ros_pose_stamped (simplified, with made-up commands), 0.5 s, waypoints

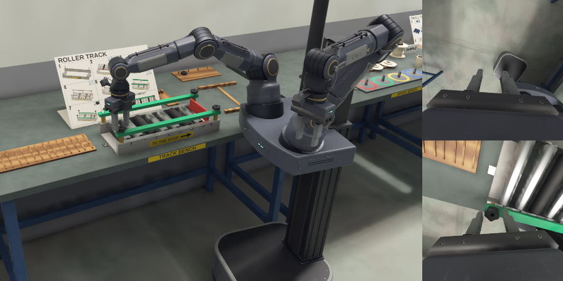R 662 -149 128, 0 0 -100, -85 -52 0, 43. L 268 448 331, 0 -1 -100, 34 -94 0, 43. Base. Camera 1012 1426 981, -36 -79 -49, -92 38 6
right_pose: {position: {x: 0.6622, y: -0.1487, z: 0.1278}, orientation: {x: 0.872, y: -0.489, z: 0.000, w: 0.002}}
right_gripper: {position: 0.0435}
left_pose: {position: {x: 0.2682, y: 0.4481, z: 0.3314}, orientation: {x: 0.985, y: 0.175, z: -0.001, w: 0.003}}
left_gripper: {position: 0.0432}
base: {forward: 0.0000, left: 0.0000, turn_left: 0.000}

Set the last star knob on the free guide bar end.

right_pose: {position: {x: 0.6071, y: -0.2128, z: 0.1718}, orientation: {x: 0.863, y: -0.506, z: 0.001, w: 0.002}}
left_pose: {position: {x: 0.2676, y: 0.4480, z: 0.3317}, orientation: {x: 0.985, y: 0.175, z: -0.001, w: 0.003}}
base: {forward: 0.0000, left: -0.0001, turn_left: 0.000}
